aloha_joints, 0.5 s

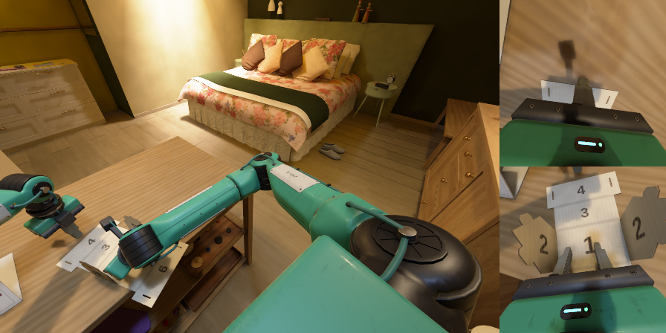R joints 68 21 -92 113 -150 69 67, 547 70 17, 55 36 -75, 54 -84 0, 44. L joints 84 25 -95 69 -93 81 77, 722 164 25, 2 1 -100, 54 -84 0, 0. Torso joints 572. Base. Camera 121 -54 573, 59 -49 -64, -64 -77 0
[1.470, 0.443, -1.656, 1.207, -1.630, 1.408, 1.343, 0.00, 1.194, 0.368, -1.608, 1.965, -2.617, 1.210, 1.171, 0.40, 0.572, 0.000, 0.000, 0.000]

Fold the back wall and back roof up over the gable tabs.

[1.452, 0.438, -1.663, 1.202, -1.644, 1.387, 1.347, 0.00, 1.188, 0.366, -1.612, 1.954, -2.612, 1.201, 1.168, 0.40, 0.571, 0.000, 0.000, 0.000]
